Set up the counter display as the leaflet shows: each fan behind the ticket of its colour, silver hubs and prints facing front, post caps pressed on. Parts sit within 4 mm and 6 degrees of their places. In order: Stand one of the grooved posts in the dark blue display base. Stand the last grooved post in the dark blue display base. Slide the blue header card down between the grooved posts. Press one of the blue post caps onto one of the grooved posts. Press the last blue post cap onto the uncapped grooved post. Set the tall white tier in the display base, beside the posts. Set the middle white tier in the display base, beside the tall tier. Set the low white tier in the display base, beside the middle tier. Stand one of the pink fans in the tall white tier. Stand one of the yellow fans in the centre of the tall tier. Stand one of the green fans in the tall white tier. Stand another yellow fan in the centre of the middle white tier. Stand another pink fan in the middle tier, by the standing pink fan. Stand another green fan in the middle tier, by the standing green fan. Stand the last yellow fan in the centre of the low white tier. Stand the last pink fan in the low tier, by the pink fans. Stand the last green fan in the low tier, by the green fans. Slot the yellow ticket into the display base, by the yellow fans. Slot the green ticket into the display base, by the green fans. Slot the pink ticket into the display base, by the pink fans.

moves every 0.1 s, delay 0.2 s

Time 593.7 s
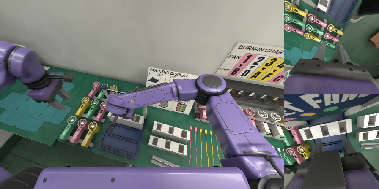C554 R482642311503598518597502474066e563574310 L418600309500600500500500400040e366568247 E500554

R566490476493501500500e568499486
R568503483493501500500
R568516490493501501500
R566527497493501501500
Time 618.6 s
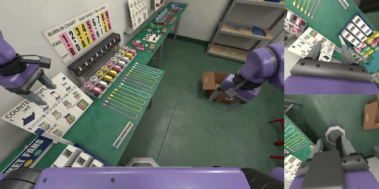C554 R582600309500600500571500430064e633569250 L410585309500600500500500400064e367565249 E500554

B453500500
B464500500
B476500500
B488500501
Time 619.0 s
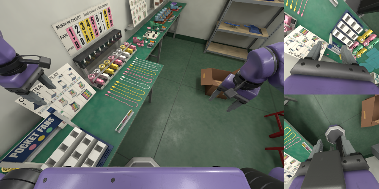C554 R582600310500600500571500430064e633569250 L410585309500600501500501400064e366565249 E500554

B497500505
B501500513
B501500524
B500500536
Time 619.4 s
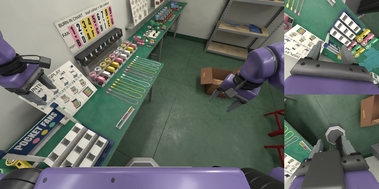C554 R582600309500600500571500430064e633569247 L410585309500600500500500400064e366565246 E500554

R498499498 L498500497 B500500547
R498499499 B500500556
B500500563
B500500570
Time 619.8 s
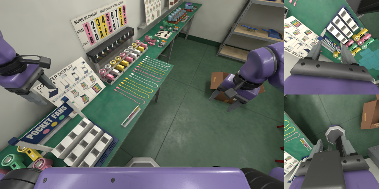C554 R582600310500600500571500430064e634569245 L410585309500600500500500400064e367565249 E500554

R500500501 L500500500 B500500576
B500500580
R499499499 B500500582
B500500582
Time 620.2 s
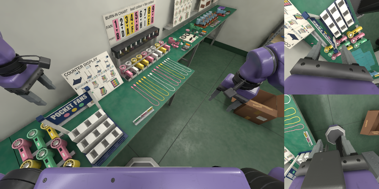C554 R582600310500600500571500430064e634569243 L409585309500600500500500400064e367565249 E500554

B500500581
R500500500 B500500579
B500500575
B500500569
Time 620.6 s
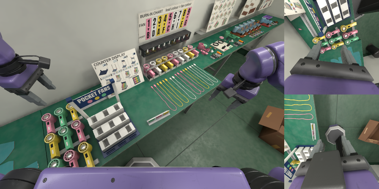C554 R582600310500600500571500430064e633569248 L409585309500600500500500400064e366565245 E500554

B500500562
B500500553
B500500544
R502500499 B500500533
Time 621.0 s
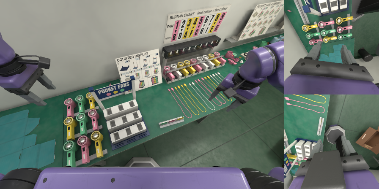C554 R582600310500600500571500430064e634569248 L410585309501600500500500400064e367565245 E500554

B500500523
L501499501 B500500511
L502499501
hold
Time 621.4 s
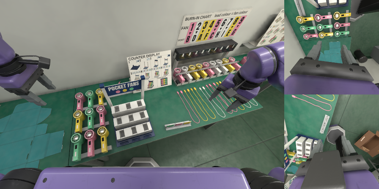C554 R582600309500600500571500430064e634569247 L410585309500600500500500400064e367565246 E500554

hold
hold
R500500499
hold
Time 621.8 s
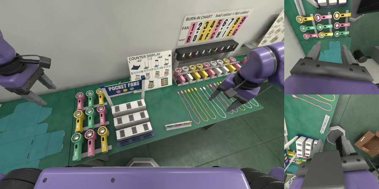C554 R582600309500600500571500430064e633569247 L410585309500600500500500400064e366564246 E500554

hold
hold
L498507504500495500482
L494515510499489500500
L488530519498480500500
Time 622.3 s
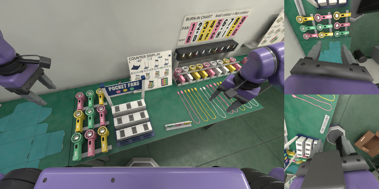C554 R582600309500600500571500430064e633569247 L410585309500600500500500400064e367564246 E500554

L483541528497471500500
L480549534497465500500
L478552536496461500500
L478553537496460501500
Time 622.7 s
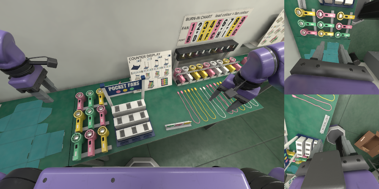C554 R582600309500600500571500430064e633569247 L406596316501600497526497404046e367565248 E500554

L478553537496460501500
L478554538497460502500
L477554538497460503500
L477556538497460504500
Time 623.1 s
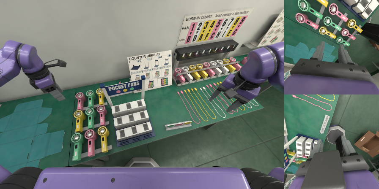C554 R582600309500600500571500430064e633569247 L399612327502600492564493423046e368563253 E500554

L478557538497460504500
L478560537497460504500
L479561536497461504500
L479563535497463504500
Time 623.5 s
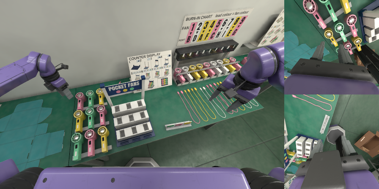C554 R582600309500600500571500430064e633569247 L391632340503599488592493463046e373562266 E500554

L481562533497466505500
L485559527497472504500
L489551521498479503500
L493538512500488502500
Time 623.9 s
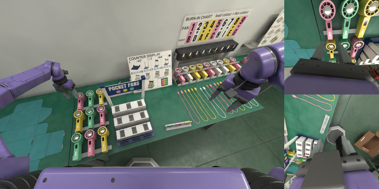C554 R582600309500600500571500430064e633569247 L383654353505599484600497508046e382570283 E500554

L497524506501494502500
L499512502
hold
hold
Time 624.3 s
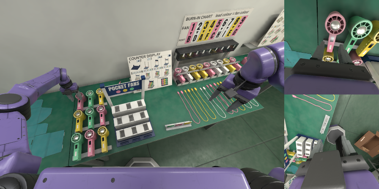C554 R582600309500600500571500430064e633569247 L380668358505598482596500527046e391580291 E500554

hold
L500504501
L500509501
L500517501
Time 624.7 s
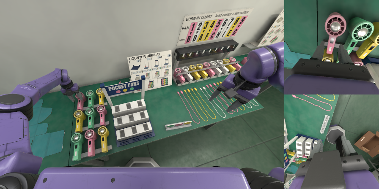C554 R582600309500600500571500430064e633569247 L380670358504598483596500527046e392581292 E500554

L499524501
L500528501501501500500
L500528500
L500524500
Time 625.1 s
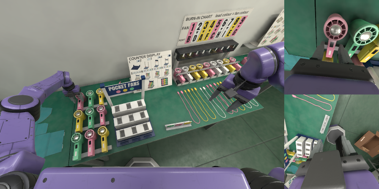C554 R582600309500600500571500430064e633569247 L380676359505598483596500527046e395585294 E500554

L500518500
L500511500
hold
L500501500
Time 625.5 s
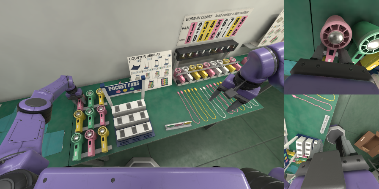C554 R582600309500600500571500430064e633569247 L380684358505599484596500526046e400592295 E500554

hold
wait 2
L500500500500500500460
L500500500500500500460
L500500500500500500469
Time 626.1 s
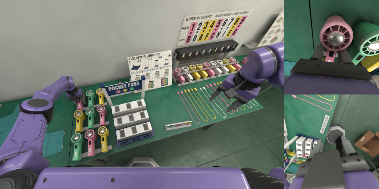C554 R582600309500600500571500430064e633569247 L380685359504599484596500526046e401593295 E500554

hold
L500499500
L500495500
L500490500500499500500
L500478501502497501500
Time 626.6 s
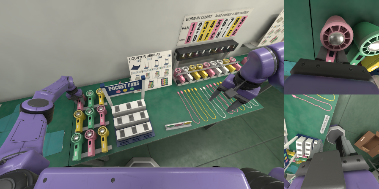C554 R582600309500600500571500430064e633569247 L380685358504599484596500526030e401593296 E500554

L502468502504493503500
L504456503509486507500
L507450502514480511500
L511447497519475516500e458458459
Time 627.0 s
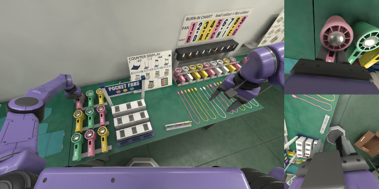C554 R582600309500600500571500430064e633569247 L380679359503599486595501530030e395587293 E500554

L515448490521474519500
L520451481522475522500
L523454472522478524500
L529459463522482527500
